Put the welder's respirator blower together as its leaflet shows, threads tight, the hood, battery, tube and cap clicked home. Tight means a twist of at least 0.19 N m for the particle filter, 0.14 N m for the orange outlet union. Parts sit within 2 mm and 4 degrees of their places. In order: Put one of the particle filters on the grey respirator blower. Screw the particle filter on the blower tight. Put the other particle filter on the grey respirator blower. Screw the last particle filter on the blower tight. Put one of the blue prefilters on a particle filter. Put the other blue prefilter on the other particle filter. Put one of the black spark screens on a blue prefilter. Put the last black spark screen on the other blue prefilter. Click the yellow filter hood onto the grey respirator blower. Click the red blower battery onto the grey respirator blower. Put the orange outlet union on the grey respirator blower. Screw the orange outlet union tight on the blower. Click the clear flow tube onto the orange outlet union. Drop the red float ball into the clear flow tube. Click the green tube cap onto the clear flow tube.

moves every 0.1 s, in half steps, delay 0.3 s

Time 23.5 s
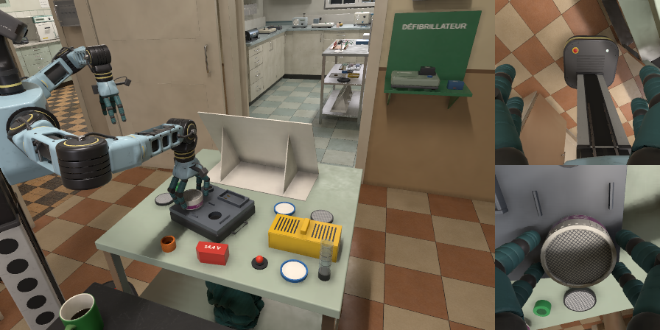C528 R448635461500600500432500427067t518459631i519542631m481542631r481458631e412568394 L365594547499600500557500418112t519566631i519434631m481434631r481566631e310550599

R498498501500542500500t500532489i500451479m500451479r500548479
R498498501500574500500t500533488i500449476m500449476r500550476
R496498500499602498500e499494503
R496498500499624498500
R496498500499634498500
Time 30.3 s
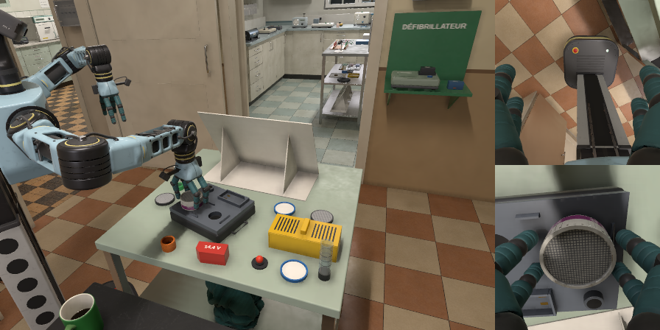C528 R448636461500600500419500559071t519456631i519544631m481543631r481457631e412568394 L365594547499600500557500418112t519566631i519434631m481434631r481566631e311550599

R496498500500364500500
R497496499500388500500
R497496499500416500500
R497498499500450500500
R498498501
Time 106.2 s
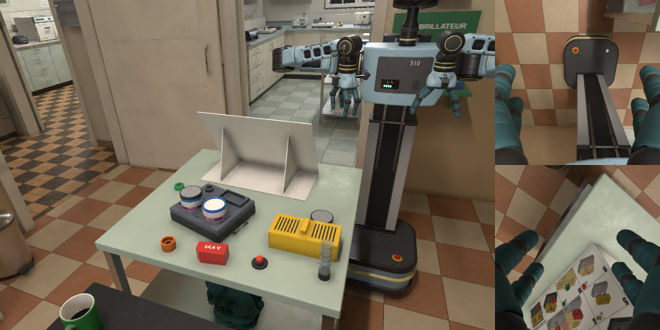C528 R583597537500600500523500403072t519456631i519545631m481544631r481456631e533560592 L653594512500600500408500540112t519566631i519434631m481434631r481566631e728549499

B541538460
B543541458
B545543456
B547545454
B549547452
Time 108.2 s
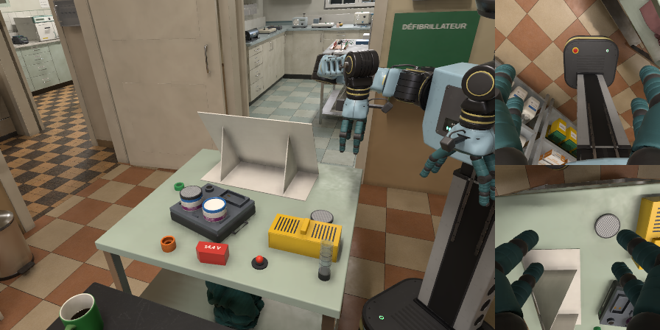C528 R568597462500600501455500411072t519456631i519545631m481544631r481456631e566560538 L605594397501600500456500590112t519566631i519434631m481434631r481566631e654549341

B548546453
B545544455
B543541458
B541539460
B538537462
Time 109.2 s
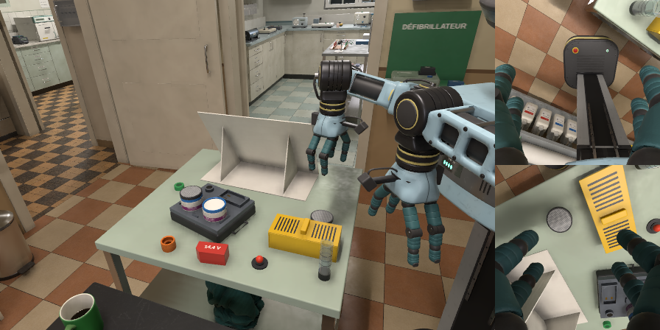C528 R544597436500600501429501430072t519456631i519545631m481544631r481456631e566560508 L559594363501600500487500599112t519566631i519434631m481434631r481566631e587549293

B519519480
B516516484
B513513488
B509509491
B505505494
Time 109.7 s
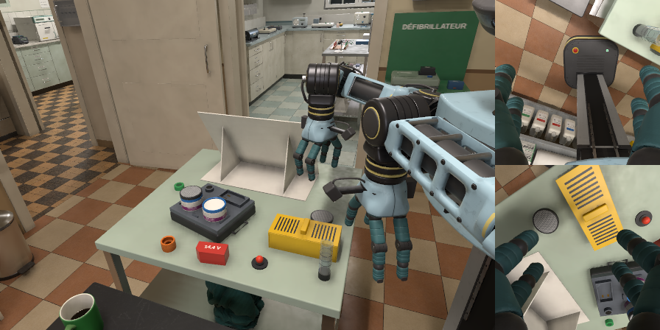C528 R537597430500600501423501436072t519456631i519545631m481544631r481456631e565560499 L545594356501600500495500600112t519566631i519434631m481434631r481566631e565549283

hold
hold
hold
hold
hold
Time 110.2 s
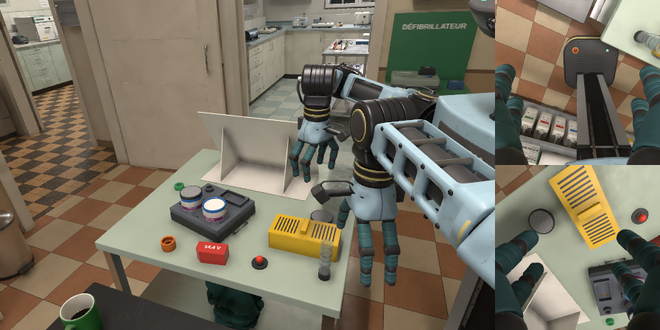C528 R535597429500600501421500438072t519456631i519545631m481544631r481456631e564560497 L542594355500600500498500600112t519566631i519434631m481434631r481566631e558549281

R508520508497504499500t500493500i500506500m500506500r500494500
R517542519493510499500
R529576536487518495500t500495500
R539604549483524492500
R547626558481528491500
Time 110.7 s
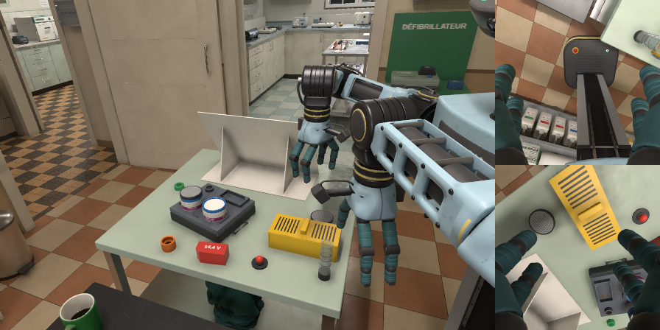C528 R536599430501600499420500440081t519451631i519548631m481548631r481452631e566562498 L541594354501600500498500600112t519566631i519434631m481434631r481566631e558549281

R549634562480530489500
R548632560480530489500
R546624556480530489500
R540602546484524489500
R530576535488518492500
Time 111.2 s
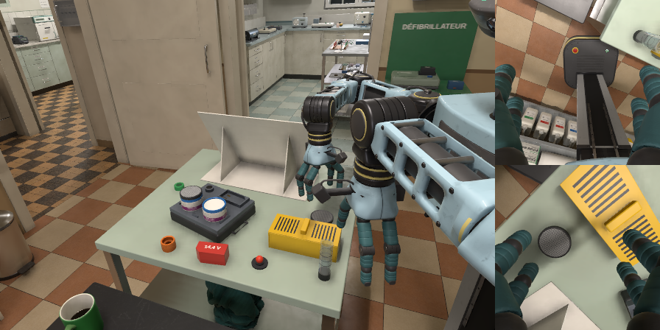C528 R544624441506599485410499456085t519450631i519550631m481550631r481450631e588570509 L542594355500600500498500600112t519566631i519434631m481434631r481566631e558549281

R518544521494510496500
hold
hold
hold
hold
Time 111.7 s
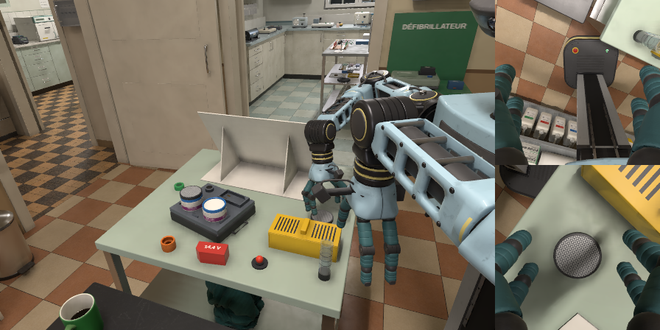C528 R549640448508597476405500468085t519450631i519550631m481550631r481450631e601571511 L542594355500600500498500600112t519566631i519434631m481434631r481566631e558549281

R502514499
R502530499
R499544498
R499548498
R500544500
R502536499
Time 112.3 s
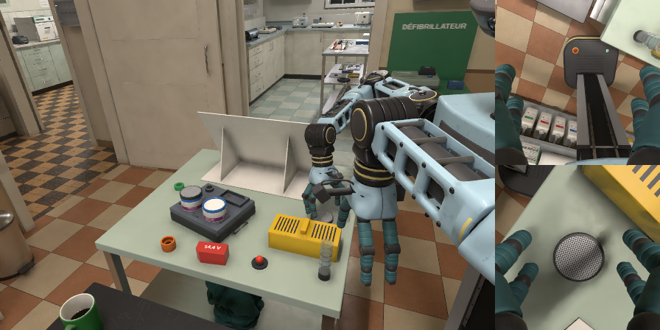C528 R549644448509597476405500468085t519450631i519550631m481550631r481450631e600571510 L542594355500600500498500600112t519566631i519434631m481434631r481566631e558549281

hold
R504510498
hold
hold
hold
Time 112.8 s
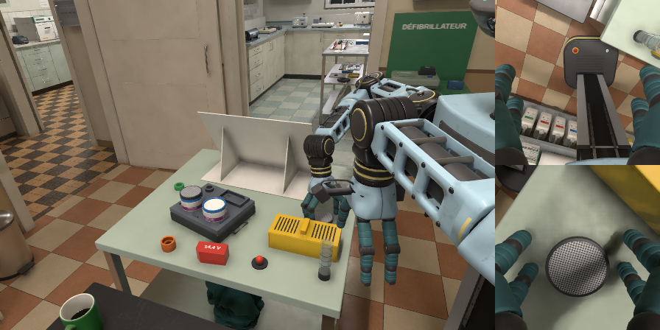C528 R549651448508597476405500468085t519450631i519550631m481550631r481450631e598573510 L542594355500600500498500600112t519566631i519434631m481434631r481566631e558549281

Rt500506500i500494500m500495500r500506500
R502500499t500512500i500488500m500489500r500512500
Rt500512500i500488500m500488500r500512500
R502496499t500504500i500494500m500494500r500506500
R502476499t500514498i500477497m500477497r500524497
R497450499t500526494i500460488m500458488r500542488
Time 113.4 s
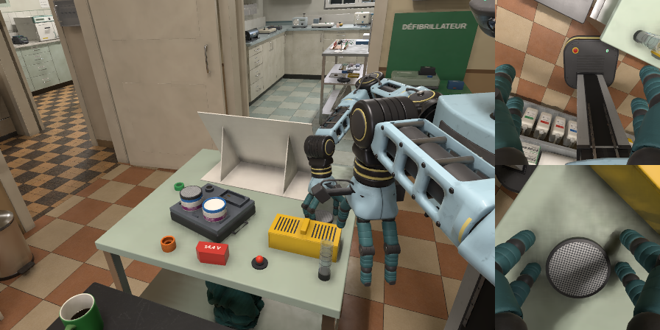C528 R549651448508597476405500468074t519455631i519545631m481546631r481455631e598573510 L542594355500600500498500600112t519566631i519434631m481434631r481566631e558549281

R486416497500504500500t500530491i500457482m500451482r500549481
R465392495500506500500t500489502i500516502m500496500r500502500
R430394494500512500500m500496500r500502500
R394412492500518500500m500495500r500503500
R366438488500524500500m500494500r500505500e393502479
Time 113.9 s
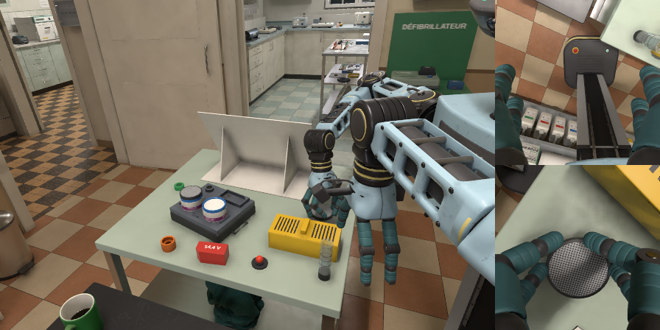C528 R548642448508597476405500469000t519487625i519502621m481540631r481461631e599571510 L542594355500600500498500600112t519566631i519434631m481434631r481566631e558549281

R350456487500528500500m500493500r500507500e382498469
R346468486503530501500m500492500
R345472489503530501500r500508499
R344472487502530504500m500491499r500509499
R344472487502528504500
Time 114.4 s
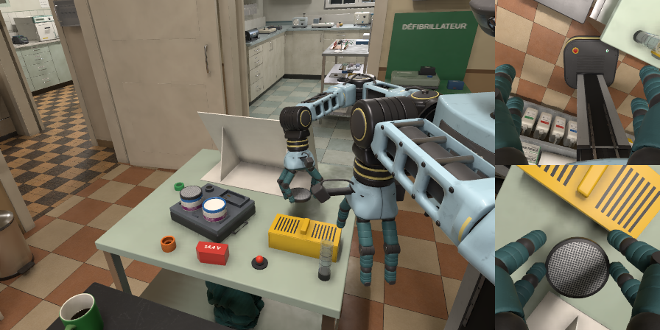C528 R527628446506597475402501481057t519463631i519536631m481541631r481459631e584571508 L541594355500600500498500600112t519566631i519434631m481434631r481566631e558549281

R342472488500528504500m500490499r500510500
R344474487500530504500m500489499r500511500e398490411
R348480487500530504500e403488398
R358486490502528504500m500488499r500512499e410488384
R391504491502522504500r500513499e430498400
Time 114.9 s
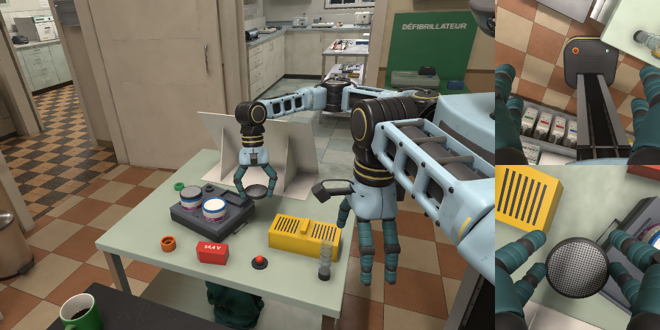C528 R494622445501597475400502501058t519463631i519537631m481540631r481459631e561571495 L542594355500600500498500600112t519566631i519434631m481434631r481566631e558549281

R428518494m500487499
R463520496502508506500r500514499
Rm500486499r500515499
Rm500485499
Rr500516498
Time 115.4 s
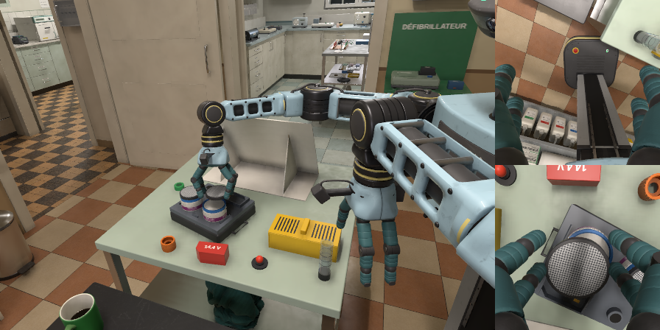C528 R467621442497597475402502518058t519463631i519537631m481540631r481460631e544570473 L541594354500600500498500600112t519566631i519434631m481434631r481566631e558549281

Rm500484498
Rr500517498
R502504499m500483498r500517498
R502510499m500482498r500518498
R502520499
R501526497501498497500m500481498r500519498
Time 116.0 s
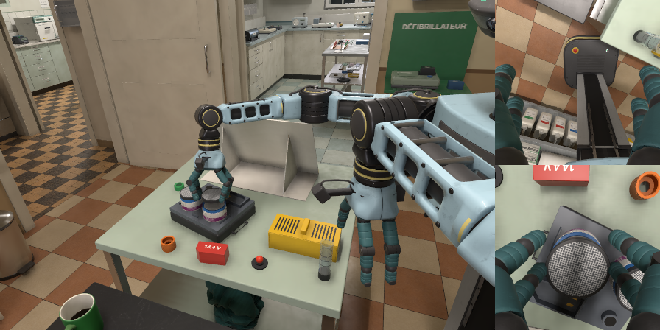C528 R466623442495597476402500520058t519463631i519537631m481540631r481460631e544570473 L542594355500600500498500600112t519566631i519434631m481434631r481566631e558549281

R501528497
R502526499m500480497r500520497
R502518499
Rm500479497r500521497
hold
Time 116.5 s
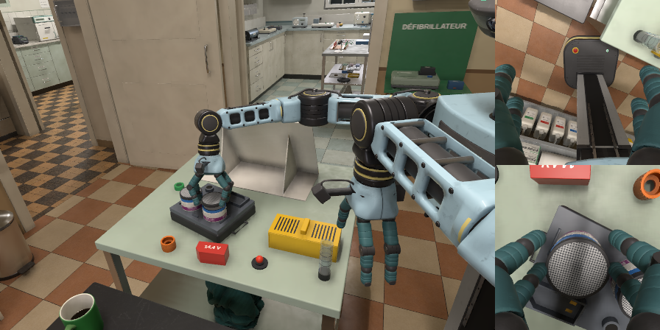C528 R465627442496597476402501519058t519463631i519537631m481540631r481460631e543573471 L542594355500600500498500600112t519566631i519434631m481434631r481566631e558549281

Rm500478497r500522497
Rr500523497
Rm500477497
Rt500493500i500507500m500483499r500517498
Rt500489500i500511500m500489500r500511500
Rm500490500r500510500
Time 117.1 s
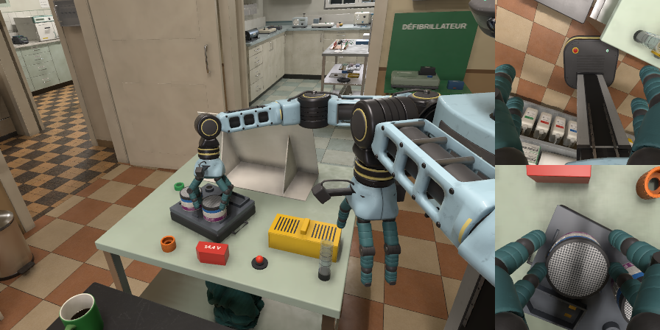C528 R465629442496597476402501519058t519463631i519537631m481540631r481460631e543573471 L542594355500600500498500600112t519566631i519434631m481434631r481566631e558549281

Ri500506500m500491501r500508500
Rm500493501r500507500
Rm500494501r500506501
Rm500496500r500504501
Rm500497500r500503500
Rm500498500r500502500
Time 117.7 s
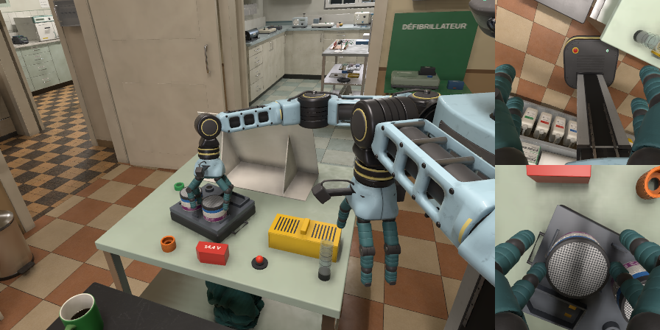C528 R465629442496597476402501519079t519452631i519548631m481541632r481459632e543573471 L542594355500600500498500600112t519566631i519434631m481434631r481566631e558549281

Rm500499500r500501500
Rm500501500r500499500
Rm500502500r500498500
Rm500503500r500497500
Rm500504499r500496499
Rm500505499r500495499
hold
R504494500
R506476499
R514454496501502502500
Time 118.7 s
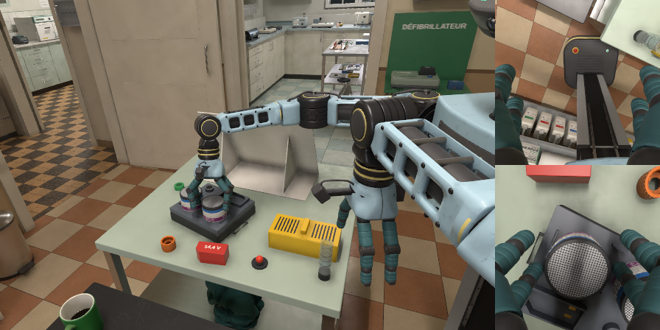C528 R465629442496597476402501519079t519452631i519548631m481546631r481454631e543573471 L542594355500600500498500600112t519566631i519434631m481434631r481566631e558549281

R543436488504504500500
R580434478508508499500e534468564
R617456469513510494500e551474578
R643486462515512494500e555486576
R654510457515512494500e552496565
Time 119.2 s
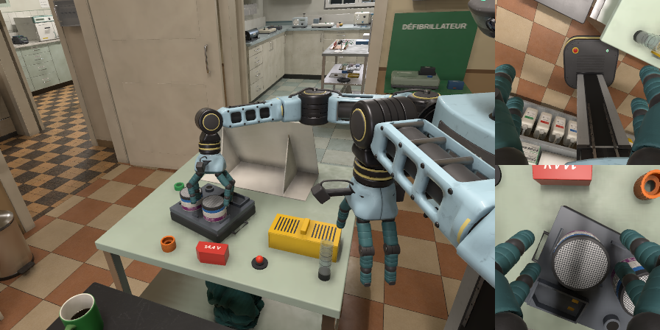C528 R467624442496597477402500520079t519452631i519548631m481548631r481452631e544571474 L541594355501600500498500600112t519566631i519434631m481434631r481566631e558549281

R657522456514512492500e547498552
R657524456514512492500
R657524456516512491500
R654524457517512493500
R646522460515512494500
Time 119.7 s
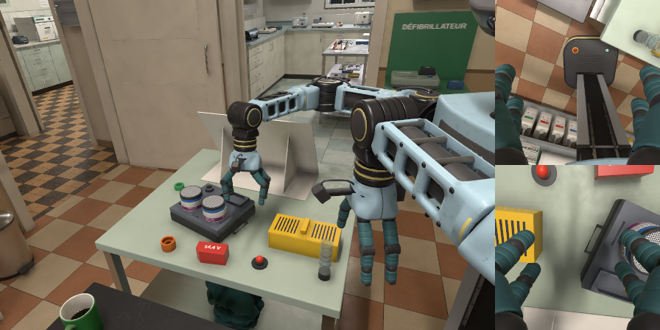C528 R494620434496599487404499528079t519452631i519548631m481548631r481452631e556568490 L542594355501600500498500600112t519566631i519434631m481434631r481566631e558549281

R621518467513510494500
R590514476508508494500e500498500
R553508486
R527504492
hold
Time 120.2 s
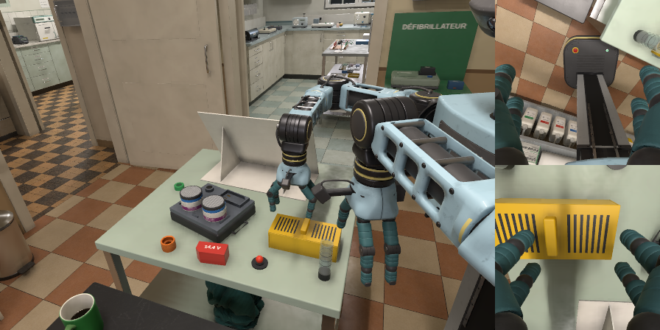C528 R525625426498600499407499537079t519452631i519548631m481548631r481452631e561568495 L542594355501600500498500600112t519566631i519434631m481434631r481566631e558549281

hold
hold
hold
R502508499t500512500i500488500m500488500r500513500
R502516499
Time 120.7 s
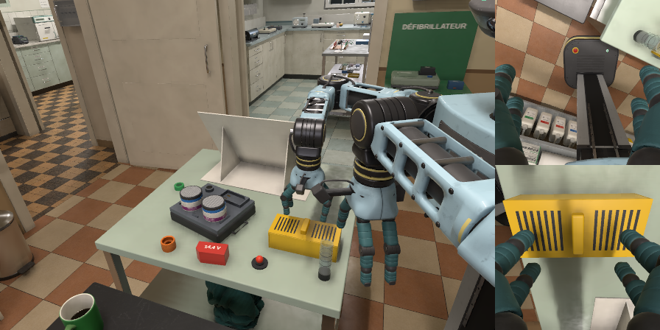C528 R530626424500600500407500538079t519452631i519548631m481548631r481452631e561568494 L542594355500600500498500600112t519566631i519434631m481434631r481566631e558549281

R500530500t500511500i500488500m500488500r500512500
R501540502t500512500i500488500m500488500r500512500
R501544502t500512500i500488500m500488500r500512500
R503542501t500504499i500494499m500494499r500506499
R502534499t500515496i500477494m500477494r500523494
R502526499t500504499i500494499m500494499r500506499
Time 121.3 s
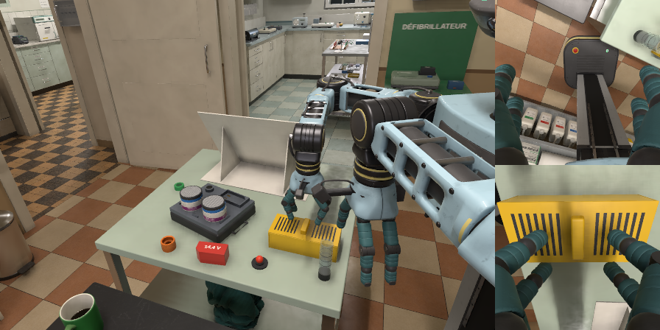C528 R530631425501600500407500538047t519469631i519532631m481532631r481468631e560570494 L542594355500600500498500600112t519566631i519434631m481434631r481566631e558549281

Rt500516495i500478492m500478492r500522492
Rt500495502i500507502m500507502r500493502
Ri500509503m500509503r500490503
Rt500491503i500512504m500512504r500488504
R502500499t500497501i500506502m500505502r500494502
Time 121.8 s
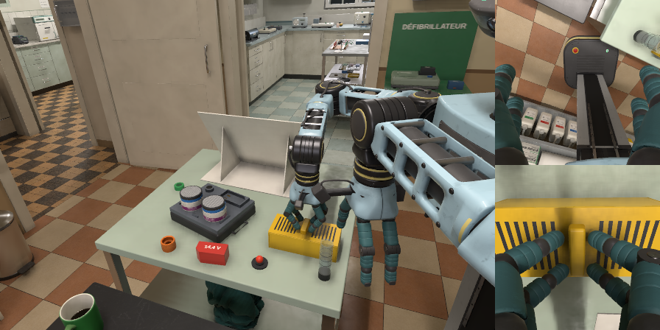C528 R530637425501600500407500538013t519484628i519513627m481514628r481486628e560572494 L542594355500600500498500600112t519566631i519434631m481434631r481566631e558549281

Ri500502500r500499500
Rt500505500i500495500m500494500r500506500
hold
Rt500505500i500495500m500494500r500505500
Rt500505500i500495500m500494500r500506500
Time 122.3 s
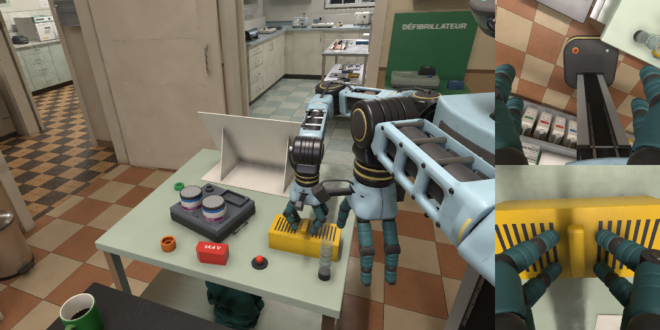C528 R530637425500600500407500538032t519476631i519524631m481524632r481476631e560572494 L542594355500600500498500600112t519566631i519434631m481434631r481566631e558549281

Rt500505500i500495500m500494500r500506500
Rt500505500i500495500m500494500r500505500
Ri500495500m500494500r500506500
Rt500500499i500495500m500499499r500501500
Rt500502499i500499499m500496498r500502499
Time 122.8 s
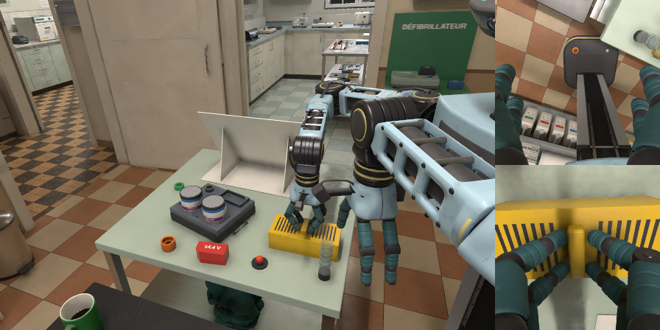C528 R530637425500600500407500538015t519484631i519516631m481515632r481485631e560572494 L542594355500600500498500600112t519566631i519434631m481434631r481566631e558549281

Rt500515494i500481491m500478489r500521490
Rt500526486i500465477m500462476r500537476
Rt500532479i500456465m500454463r500545463
R502488499t500531480
R502472499t500530481i500457465
R502444499
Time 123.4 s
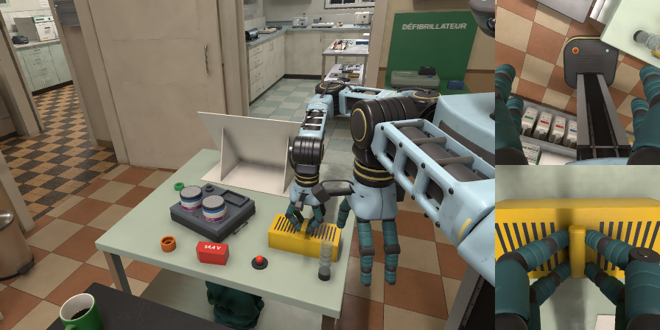C528 R530638425500600500407500538009t519487630i519513631m481513631r481487631e560572494 L542594355500600500498500600112t519566631i519434631m481434631r481566631e558549281

R502416499
R502390499e503454501
R504374498
R504368498
R504372498500500500500
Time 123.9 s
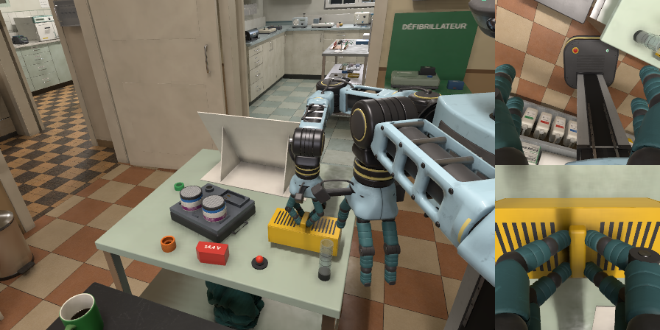C528 R530628425500600500407500538009t519488630i519513631m481512631r481488631e561568495 L542594355501600500498500600112t519566631i519434631m481434631r481566631e558549281

R502388499
R502414499
R502442499
hold
hold
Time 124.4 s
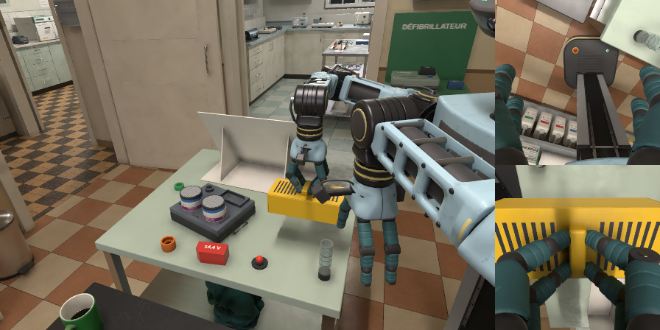C528 R530603425500600500407500538009t519488630i519513631m481512631r481488631e561559494 L542594355500600500498500600112t519566631i519434631m481434631r481566631e558549281

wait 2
R504498498
hold
B500500504
B499499516
R502498499 B499499533
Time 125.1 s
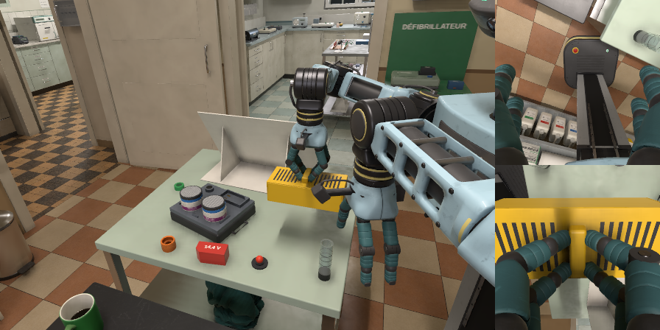C528 R530598424500600500407500538009t519488630i519513631m481512631r481488631e560558493 L542594355500600500498500600112t519566631i519434631m481434631r481566631e558549281

Rt499529482i500457464 B498498549
B498498560
B497498567
B497498569
B497498566
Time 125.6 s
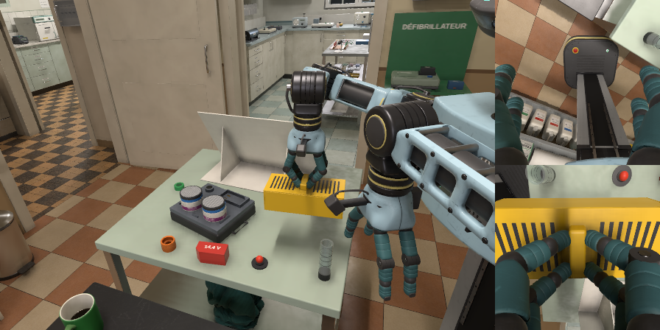C528 R526597412500600500403500525009t518488630i519513630m481512631r481488631e547558484 L547594345501600500484500599112t519566631i519434631m481434631r481566631e573549274

B498498558
B498498545
B499499529
hold
hold
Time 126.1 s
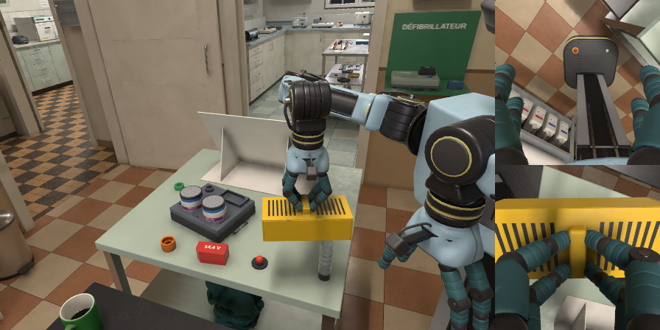C528 R524597392500600500400500505009t518488630i519513630m481513631r481488631e530558469 L558594331500600500464500593112t519566631i519434631m481434631r481566631e596549267

hold
hold
hold
hold
R489500514500504500500
